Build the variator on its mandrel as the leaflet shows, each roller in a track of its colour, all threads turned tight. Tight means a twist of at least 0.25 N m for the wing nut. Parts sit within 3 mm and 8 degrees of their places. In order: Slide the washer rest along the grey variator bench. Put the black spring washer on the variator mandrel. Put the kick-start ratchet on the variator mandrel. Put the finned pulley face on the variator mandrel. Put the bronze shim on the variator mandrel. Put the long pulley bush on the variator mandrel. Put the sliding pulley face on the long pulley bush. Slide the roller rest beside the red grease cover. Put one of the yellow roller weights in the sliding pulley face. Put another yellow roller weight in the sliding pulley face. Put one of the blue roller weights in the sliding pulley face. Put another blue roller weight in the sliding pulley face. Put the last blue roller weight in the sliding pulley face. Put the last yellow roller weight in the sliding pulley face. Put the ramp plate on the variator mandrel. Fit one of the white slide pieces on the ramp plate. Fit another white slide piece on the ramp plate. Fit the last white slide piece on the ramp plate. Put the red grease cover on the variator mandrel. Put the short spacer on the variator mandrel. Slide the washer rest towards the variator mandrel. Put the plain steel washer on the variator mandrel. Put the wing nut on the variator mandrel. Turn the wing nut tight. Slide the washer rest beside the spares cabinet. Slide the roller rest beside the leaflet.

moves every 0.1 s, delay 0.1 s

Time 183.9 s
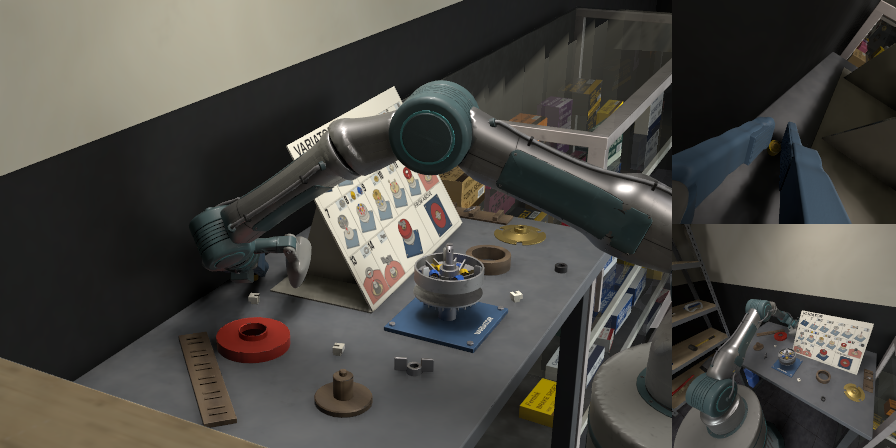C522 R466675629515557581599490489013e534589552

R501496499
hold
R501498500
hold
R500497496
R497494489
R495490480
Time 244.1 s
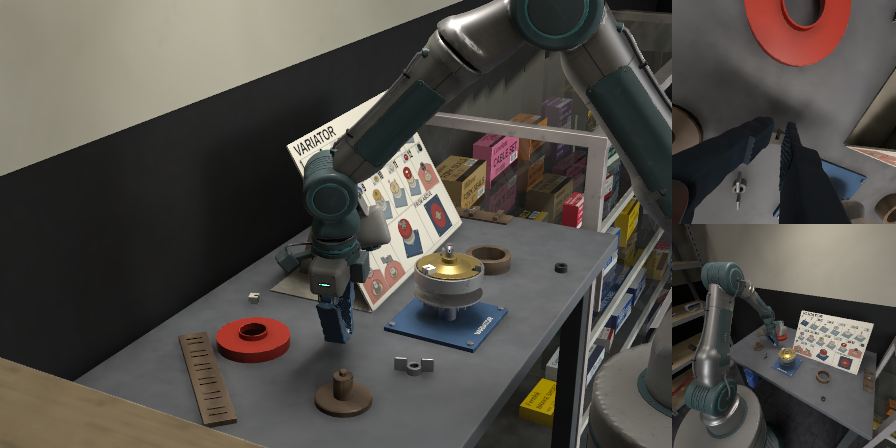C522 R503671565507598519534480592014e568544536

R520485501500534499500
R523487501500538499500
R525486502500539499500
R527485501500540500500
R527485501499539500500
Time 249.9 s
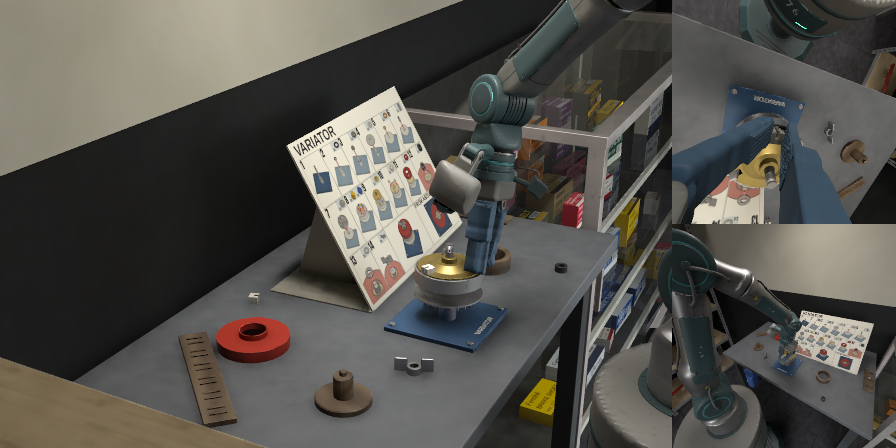C522 R552655578486596477452474416014e608530539

R500498499
hold
hold
hold
R500490499500500500503
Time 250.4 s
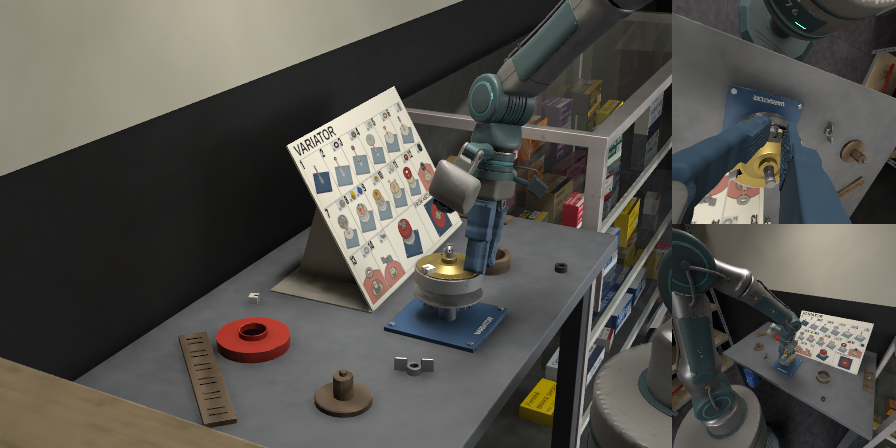C522 R552655578487596477452474416017e608530538

R498480498
R490470497
R479468496500502500500
R468479495500514500500
R460495494500527500500
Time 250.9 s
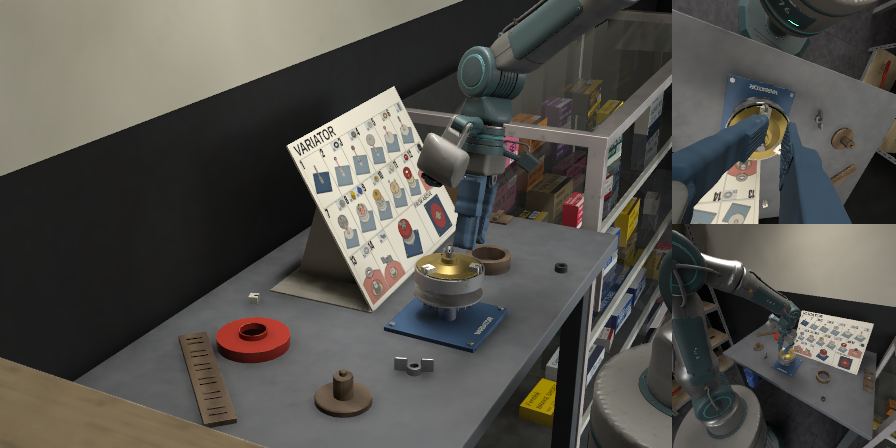C522 R546643577486597478450474418020e611529534

R452507493500533500500
R446512492500532500500
R443514492500530500500
R443515492501530501500
R444515491501531501500
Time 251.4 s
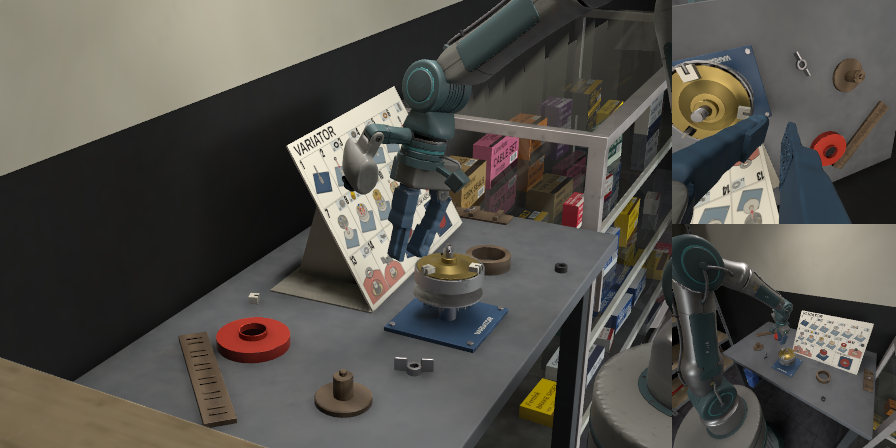C522 R519648575479597489413476456020e601531538

R444515492500531501500
R444515496500533501500
R445516502500535501500
R452516509500538501500
R459516516500540501500
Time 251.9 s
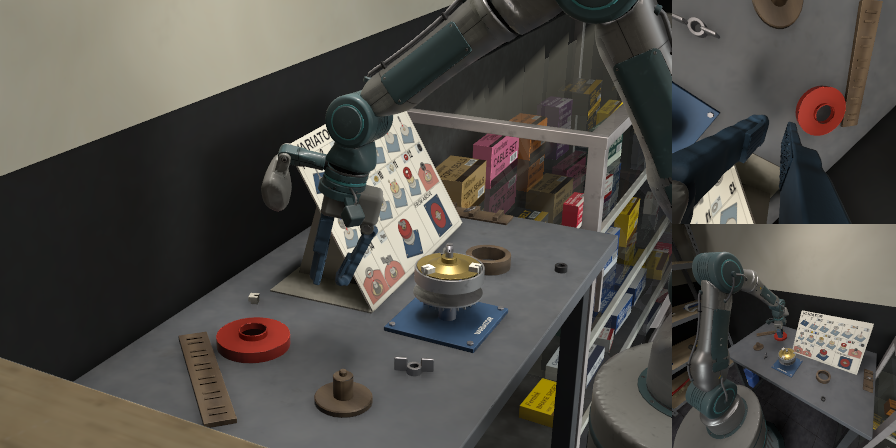C522 R491656574478597503403478511020e580539541

R467515522500541501500
R473514527500541500500
R479513531500541500500
R482513534500541500500
R484513535500541501500
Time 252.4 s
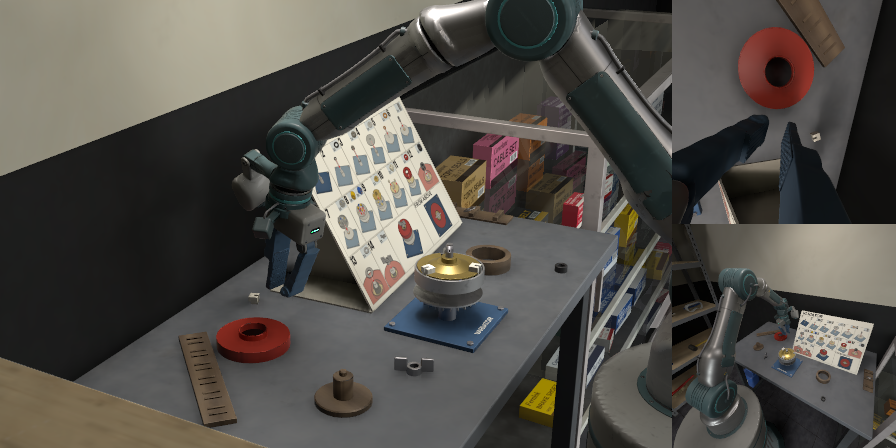C522 R475664587486598516436479574020e562551546

R485513535500540500500
R486512533500538500500
R487510530500535500500
R491507522501526501500
R495504514501517501500
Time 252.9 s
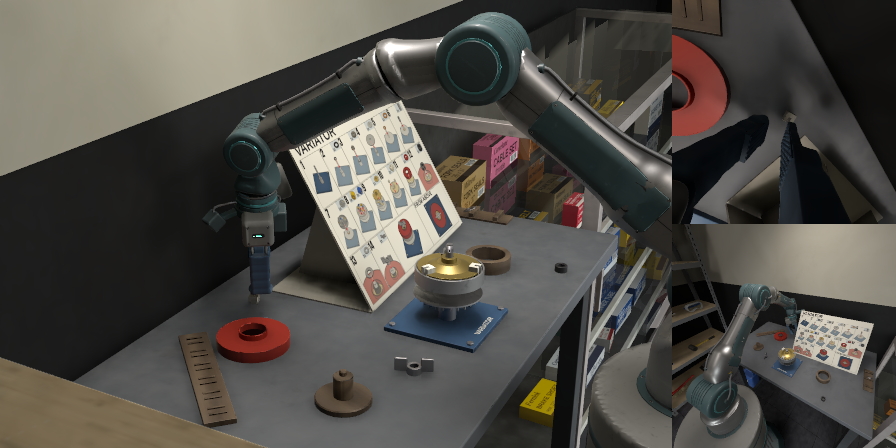C522 R467671604500598520496480598020e549567555

R499501507501508501500
R501499503500503500500
hold
R501499499
R501500500
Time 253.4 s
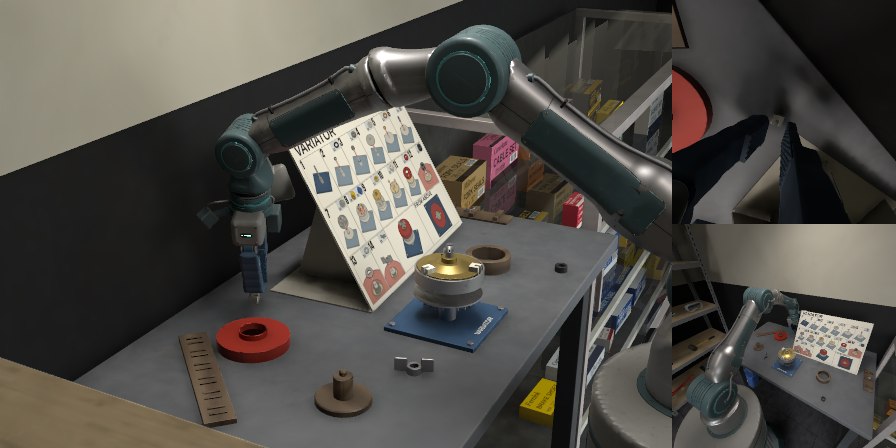C522 R467672606502598520507480598020e546571557

R500504501
R500508503
R501512502
R501512501
R501510500
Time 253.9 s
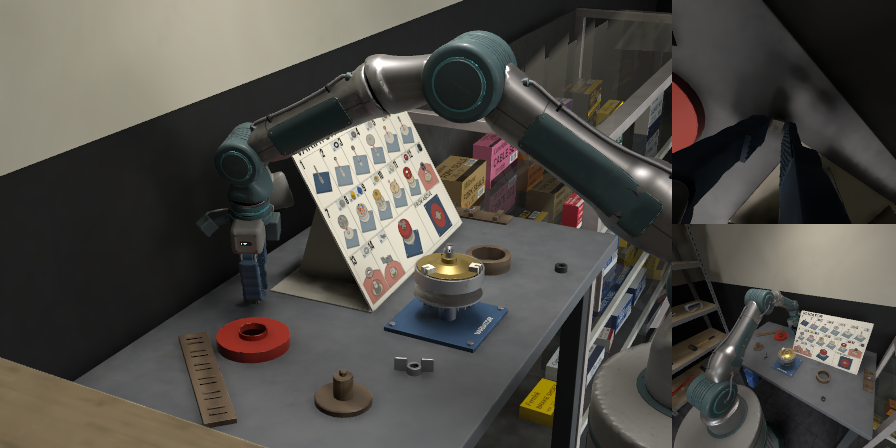C522 R466677607502598520507480598020e545574558

R501507500
R502503500
hold
hold
R501498500
hold
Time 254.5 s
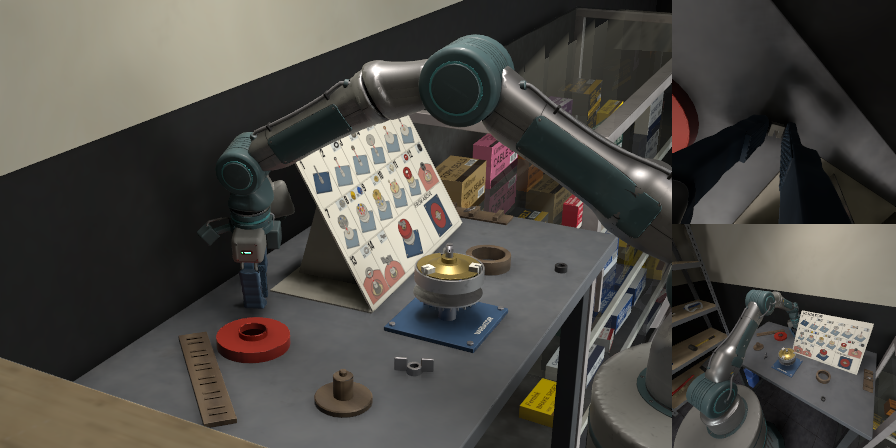C522 R466679607502598520507479598020e544575558

hold
hold
R502498501
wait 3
R501498500500500500480
hold
hold
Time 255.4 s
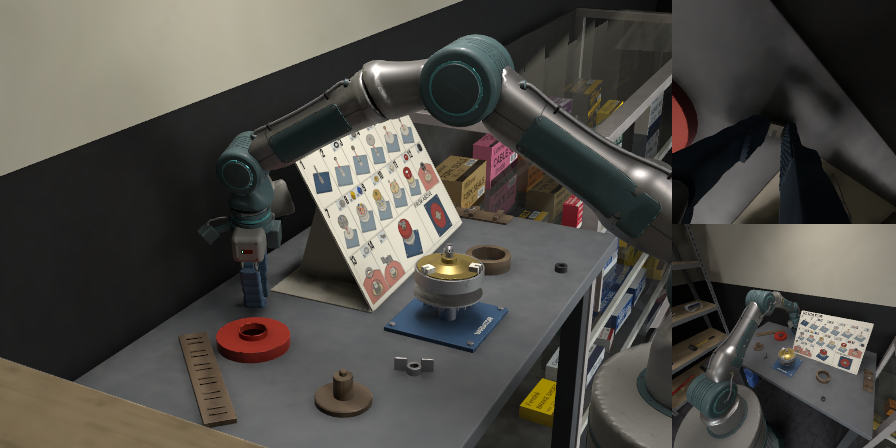C522 R466679608502598520507479598020e544575558

hold
hold
hold
R501497499
R501490499
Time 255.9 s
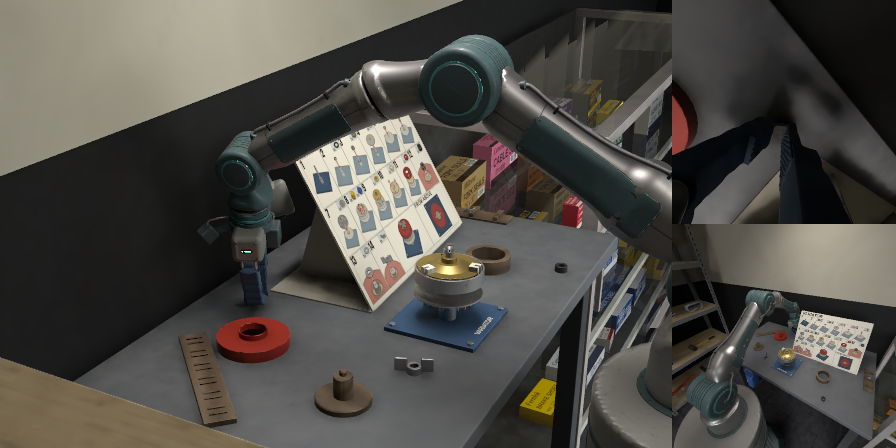C522 R466679608502598520507480598014e544575558

R502481497500499501500
R502474493500492501500
R502472489500483500500
R501475485500472500500
R502479482500465500500
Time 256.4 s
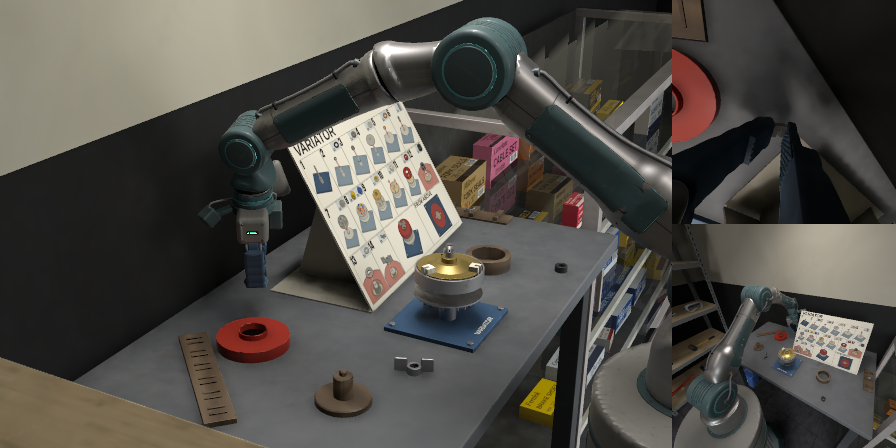C522 R466668603497598520484479597014e549566555

R502479480500461501500
R503478479500460501500
R504478478499460501500
R506479478499460500500
R509479480499460500500
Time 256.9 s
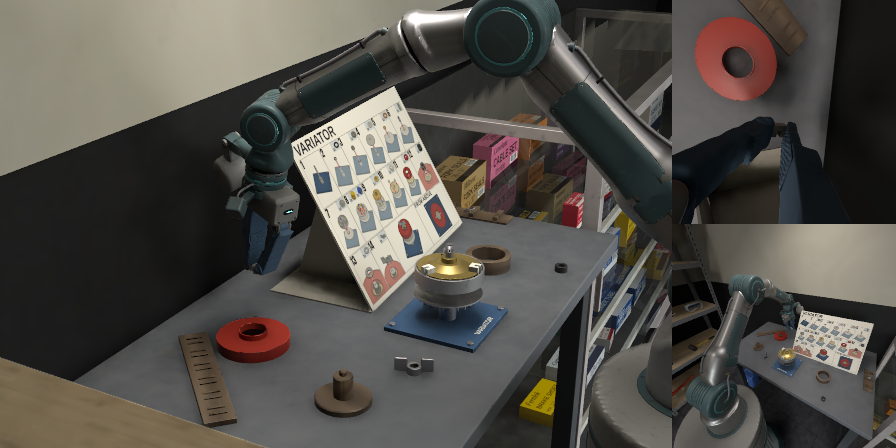C522 R467659593484598514430479568014e557557551

R515481483499461500500
R526483487499467500500
R537486492499474500500
R548490500500483500500
R555495507500490500500
